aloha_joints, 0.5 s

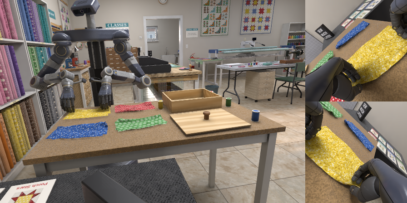R joints 87 41 -130 128 -1 -70 51, 361 -135 21, 7 1 -100, 99 14 7, 10, tips 15 36 124, 21 60 125, 4 61 125, -13 60 122, -28 61 110. L joints 67 26 -121 122 -10 -82 53, 361 55 20, 6 -1 -100, -99 14 -6, 11, tips 15 -35 123, 21 -61 125, 4 -62 125, -13 -61 122, -29 -63 109. Torso joints 562. Base. Camera 1497 207 360, -95 14 -28, 16 99 -5
[1.170, 0.450, -2.119, 2.128, -0.179, -1.433, 0.933, 0.11, 0.015, -0.035, 0.123, 0.021, -0.061, 0.125, 0.004, -0.062, 0.125, -0.013, -0.061, 0.122, -0.029, -0.063, 0.109, 1.513, 0.713, -2.271, 2.228, -0.015, -1.222, 0.892, 0.10, 0.015, 0.036, 0.124, 0.021, 0.060, 0.125, 0.004, 0.061, 0.125, -0.013, 0.060, 0.122, -0.028, 0.061, 0.110, 0.562, 0.000, 0.000, 0.000]

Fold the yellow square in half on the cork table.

[1.114, 0.392, -1.980, 2.098, -0.117, -1.472, 0.828, 0.31, 0.015, -0.024, 0.125, 0.021, -0.070, 0.125, 0.004, -0.069, 0.125, -0.013, -0.070, 0.122, -0.028, -0.073, 0.109, 1.438, 0.674, -2.138, 2.195, 0.099, -1.295, 0.814, 0.32, 0.015, 0.023, 0.124, 0.021, 0.070, 0.125, 0.004, 0.070, 0.125, -0.013, 0.071, 0.122, -0.027, 0.072, 0.110, 0.562, 0.000, 0.000, 0.000]
